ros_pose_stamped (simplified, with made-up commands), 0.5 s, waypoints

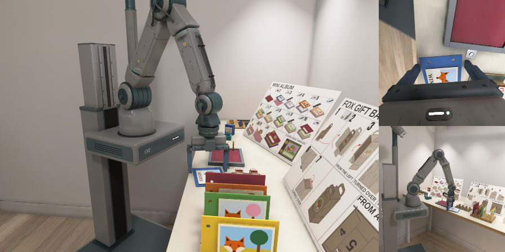R 438 -67 12, 0 0 -100, 81 58 0, 109. Base. Camera 791 -773 370, -50 83 -26, 86 52 0
pose: {position: {x: 0.4375, y: -0.0674, z: 0.0120}, orientation: {x: -0.458, y: -0.889, z: 0.000, w: 0.000}}
gripper: {position: 0.1091}
base: {forward: 0.0000, left: 0.0000, turn_left: 0.000}

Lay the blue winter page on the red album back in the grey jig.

pose: {position: {x: 0.4380, y: -0.0650, z: 0.0292}, orientation: {x: -0.461, y: -0.887, z: 0.000, w: 0.001}}
gripper: {position: 0.0905}
base: {forward: 0.0001, left: 0.0000, turn_left: 0.000}
